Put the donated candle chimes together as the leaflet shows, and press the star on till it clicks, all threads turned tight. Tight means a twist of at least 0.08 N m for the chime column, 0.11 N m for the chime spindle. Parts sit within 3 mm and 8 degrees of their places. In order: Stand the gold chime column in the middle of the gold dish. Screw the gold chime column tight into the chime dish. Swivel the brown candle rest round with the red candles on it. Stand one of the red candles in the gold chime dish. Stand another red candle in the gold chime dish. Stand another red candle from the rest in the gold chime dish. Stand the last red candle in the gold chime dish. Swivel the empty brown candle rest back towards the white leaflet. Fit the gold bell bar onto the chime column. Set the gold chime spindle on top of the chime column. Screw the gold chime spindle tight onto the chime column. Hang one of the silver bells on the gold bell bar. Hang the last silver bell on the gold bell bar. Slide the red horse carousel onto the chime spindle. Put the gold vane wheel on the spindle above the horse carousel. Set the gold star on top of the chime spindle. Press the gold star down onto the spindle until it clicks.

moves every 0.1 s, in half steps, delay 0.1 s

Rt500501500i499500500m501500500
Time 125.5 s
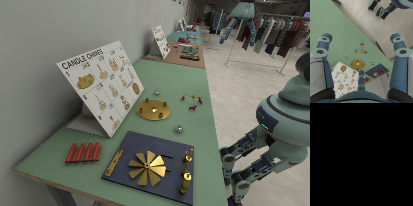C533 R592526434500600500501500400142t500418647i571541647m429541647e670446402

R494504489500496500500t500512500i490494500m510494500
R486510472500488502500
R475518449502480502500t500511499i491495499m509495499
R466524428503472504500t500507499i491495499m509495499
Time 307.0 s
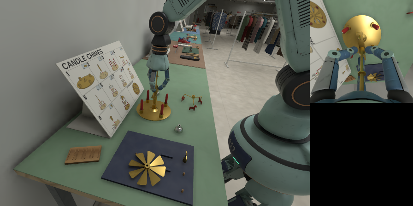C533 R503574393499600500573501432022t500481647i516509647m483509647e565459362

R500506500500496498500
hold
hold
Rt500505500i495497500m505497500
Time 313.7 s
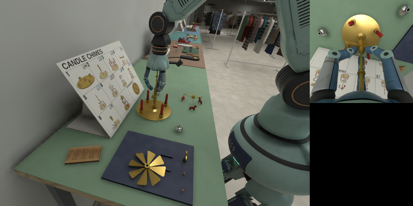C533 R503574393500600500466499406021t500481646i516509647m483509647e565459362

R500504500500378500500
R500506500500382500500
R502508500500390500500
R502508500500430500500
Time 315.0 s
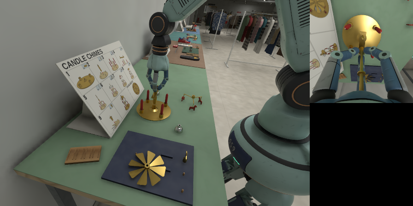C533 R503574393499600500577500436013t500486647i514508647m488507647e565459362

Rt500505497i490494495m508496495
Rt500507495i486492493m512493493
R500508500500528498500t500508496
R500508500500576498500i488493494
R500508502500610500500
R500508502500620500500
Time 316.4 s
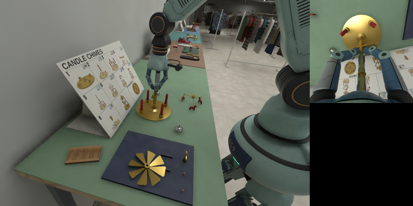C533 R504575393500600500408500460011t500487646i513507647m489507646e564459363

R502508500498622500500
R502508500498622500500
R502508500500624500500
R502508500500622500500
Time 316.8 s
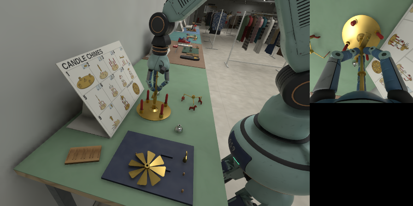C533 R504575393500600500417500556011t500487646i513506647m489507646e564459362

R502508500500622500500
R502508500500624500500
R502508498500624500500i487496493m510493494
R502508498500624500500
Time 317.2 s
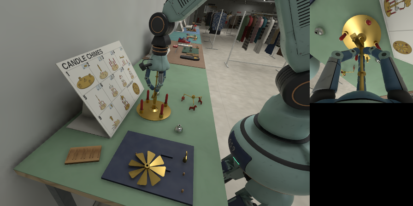C533 R504575393500600500493500600011t500487646i513506647m489507646e564459362

R502508500500622500500
R500508500500622500500
R500508500500622500500
R500508500500622500500
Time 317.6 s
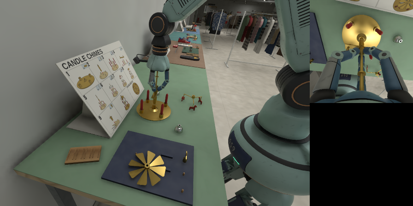C533 R504575392500600500573500568011t500487646i512507646m489507646e564459362

R500508500500624500500
R500508500500624500500
R500508500500598500500
R500508500500548500500
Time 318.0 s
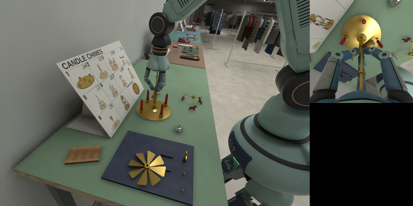C533 R504575393499600500599501487011t500487646i512507646m489507646e564459362

hold
hold
R500504500t500506497i490497495m507495496
R500502500500494498500t500502499i497499499m503498499
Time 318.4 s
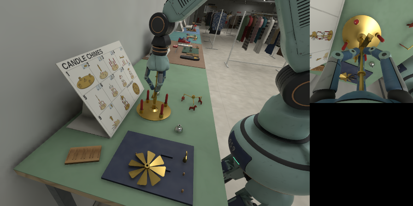C533 R503575393499600500597501476011t500487646i512507646m489507646e564459362

R500502500500456500500t500499500i501501500m499501500
R502502500500414500500t500497500i503501500m497502500
R502502500500394500500t500496500i503501500m497502500
R500504500500390500500
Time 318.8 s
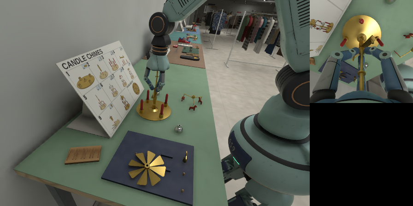C533 R504574392500600500600500509015t500485647i514508647m487507647e565459362

R500504500500390500500t500498500
R500504500500390500500i501501500m499501500
R500504502500390500500t500499500
R500504502500388500500
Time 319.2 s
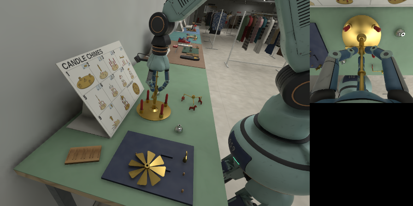C533 R504575392500600500553500585020t500482647i516509647m484509647e564459362

R500504500500388500500m499500500
R500504500500390500500
R500504500500390500500
R500504502500388500500
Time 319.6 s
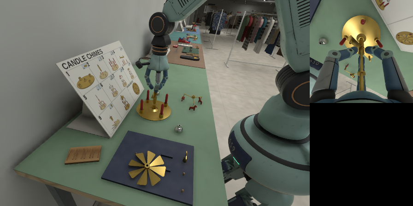C533 R504575393500600500484500599021t500481647i516509647m484509647e564459362

R500504502500390500500
R500504500500390500500
R502504500500388500500
R502504500502388500500
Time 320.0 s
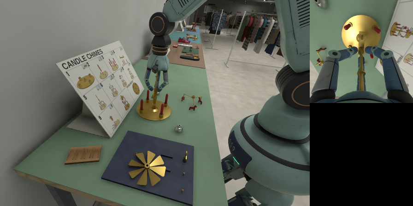C533 R504575393499600500411500545022t500481647i516509647m484509647e565459363

R500504502502392500500
R500504500500390498500
R500506500500390498500
R500508500500396500500
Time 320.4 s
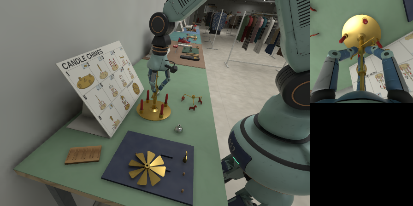C533 R504575393500600500403500475022t500481647i516509647m484509647e564459362

R500508500500434500500
R500508500500478500500
hold
hold
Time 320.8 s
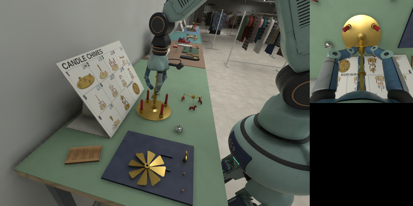C533 R504575393499600500427500432022t500481647i517509647m484509647e564459363

Rt500505500i495497500m505498500
hold
Rt500505500i495497500m505498500
Rt500505500i499499499m505497500
Rt500501499i497498498m502499499
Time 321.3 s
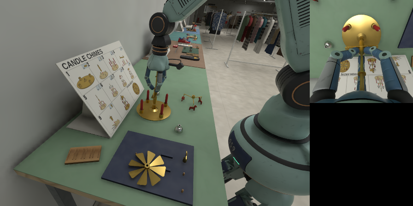C533 R504575393500600500427500432014t500485647i513508648m487508647e564459363

Rt500506497i490494495m509495495
Rt500512493i483490490m515491490
Rt500515492i479488487m519489487
hold
R500510502
R500512502500508500500
R500514500500544500500
R502514500500584498500
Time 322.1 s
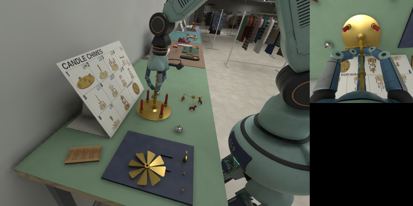C533 R504575393499600500423499436010t500487646i512506647m489507646e564459363

R502514502500602498500
R502514500500606500500
R502514500498608500500
R502514500498604500500
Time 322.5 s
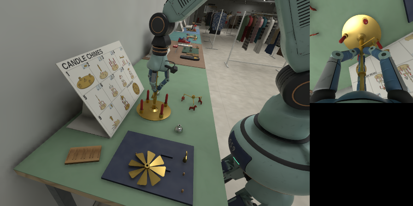C533 R504575393499600500400499504010t500487646i512506647m489507646e564459363

R502514500500584498500
R502514500500566498500
R502514500498556500500
R502514500498554500500
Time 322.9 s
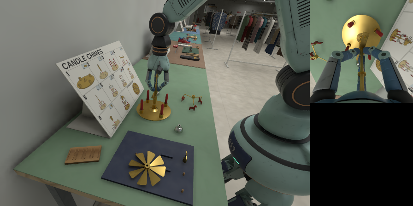C533 R504575393500600500418500558010t500487646i512506647m489507646e564459362

R502514500500552500500
R502514500500552500500
R502514500498554500500
R502514500498554500500
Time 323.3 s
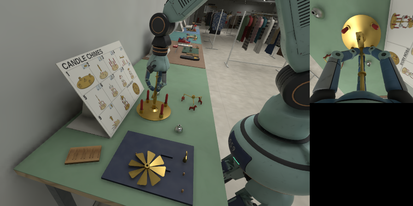C533 R504575393500600500445499584010t500487646i512506647m489507646e565459362

R502514500500554500500
R502514500500552500500
R502512500498552500500
R502512500498550500500
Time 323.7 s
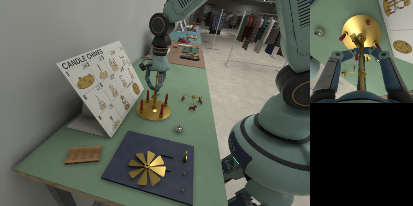C533 R504575393500600500480499598010t500487646i513506647m489507646e564459362

R502514500500534500500
hold
hold
hold
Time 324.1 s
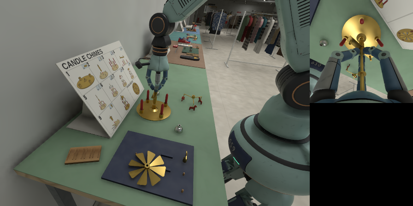C533 R504575393500600501499499600010t500487646i513506647m489507646e564459362

R502512500498520500500
R502512500498540500500
R502514500500546500500
R502512500500546500500
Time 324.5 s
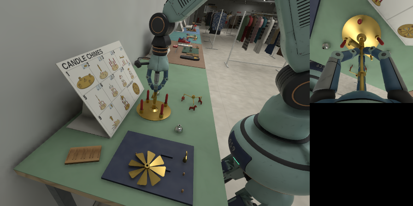C533 R504575393500600500517500599010t500487646i513506647m489507646e564459362

R502512500498548500500
R502514500498548500500
R502512500500548500500
R502512500500548500500
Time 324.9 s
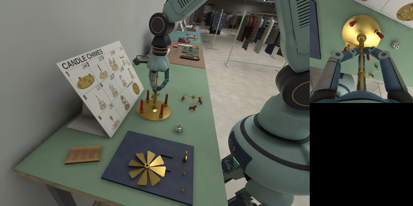C533 R504575392500600500548500588010t500487646i513506647m490507646e564459362

R502512500500548500500
R502512500500548500500
R500512500500546500500
R500512500500544500500
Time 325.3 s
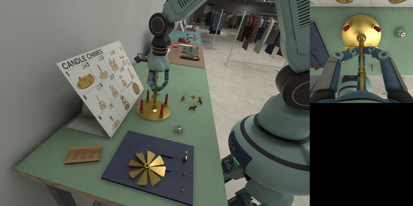C533 R504575392500600500575500567010t500487646i513505647m490507646e564459362

R502512500500528500500
R502512500500512500500
hold
Ri479491487m516488488
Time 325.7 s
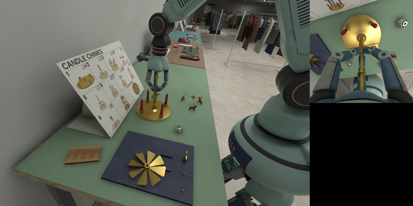C533 R504575392500600500584500554010t500487646i513505647m490508646e564459362

R500512500500504500500
R500512500500514500500
R500512500500526502500
R500512500500532502500
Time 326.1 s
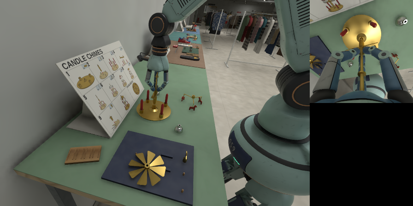C533 R504575392500600500589500546010t500487646i513505647m490508646e564459362

R500512500500534500500
R500512500500534500500i478492487m516487488
R500512500500534500500
R500512500500532500500
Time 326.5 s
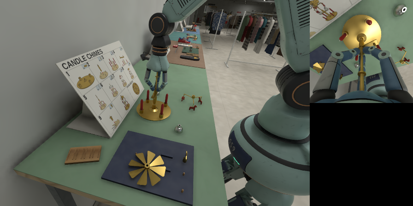C533 R504575392500600500597500524010t500487646i513505647m490508646e564459363

R500512500500532500500
R500512500500534500500m515486489
R500512500500532500500
R502512500500520500500i477495488m514484489
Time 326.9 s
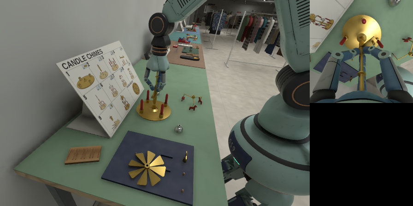C533 R503575392500600500600500505010t500488646i513504646m491509646e564459363

hold
hold
R502512500500508500500i476496487m513482488
R500512500500514500500
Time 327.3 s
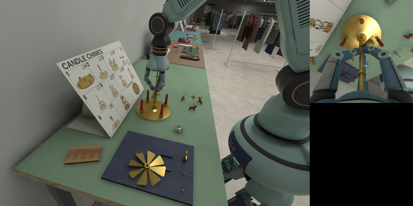C533 R504575392500600500600500499010t500488646i513504646m491509646e564459363

R500512500500516500500
R500512500500516500500i476497487
hold
Ri476498487m513481488
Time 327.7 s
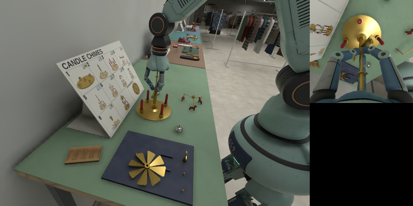C533 R503575393500600500599500490010t500488646i513504646m491509646e564459363

hold
hold
R502510500t500507497i488497495m508492495
R502508500t500501500i500499500m501500500
Rt500498500i502501500m498501500
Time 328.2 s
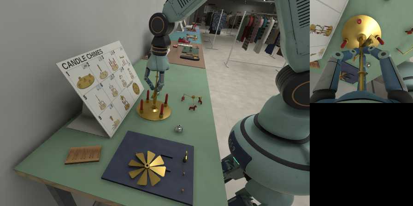C533 R503575392500600500599500490011t500487646i514503647m491510646e564459362

R500508500t500496500i503503500m496502500
hold
Ri502502500
Rt500498500i501502500m497499500
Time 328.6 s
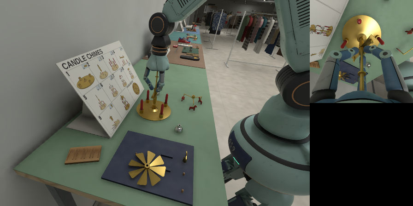C533 R503575393500600500599500489019t500483646i517506647m487512646e564459363

Ri500503500
R502504500m498498500
R502488500t500499500m498499500
R502466500
R500438500
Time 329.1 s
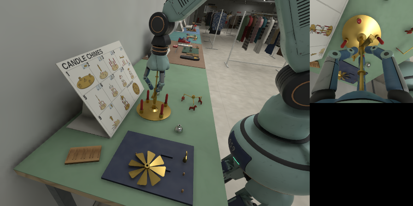C533 R504573392500600500599500489021t500482646i517509647m484510646e566458362

R500414500
R500398500
R501400506t500498500i502502500m498501500
R504452530500498498500
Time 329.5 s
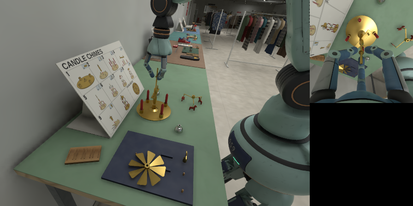C533 R504554393499600500599501489022t500481646i517509647m484510646e574453358

R508518557500496498500
R509564578500494498500
R510582583500492500500
R512588585500492500500
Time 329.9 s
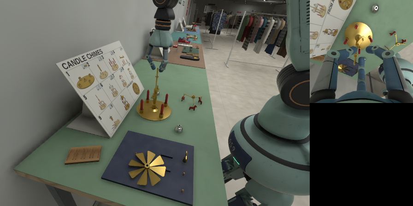C533 R505558405500600499600500492026t500479646i518511647m482511646e569457366

R512588587502492502500
R512586585502494502500
R511582581502494500500
R509578567502494500500
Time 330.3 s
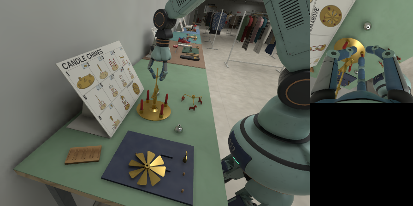C533 R508574421500600499600500497026t500479646i519511647m482511646e562464375

R507566548502496502500
R503554524
R501540508
R500522500
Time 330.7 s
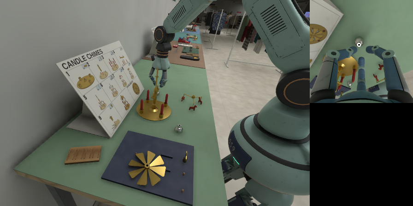C533 R509589432500600500600500500026t500479646i519511647m482511646e557472385

hold
hold
hold
hold
hold
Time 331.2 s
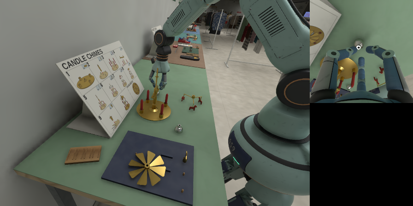C533 R509592432500600500600500500026t500479646i519511647m482511646e556473386

hold
R490512499500498500500
R484524498
R488532500
R496532501
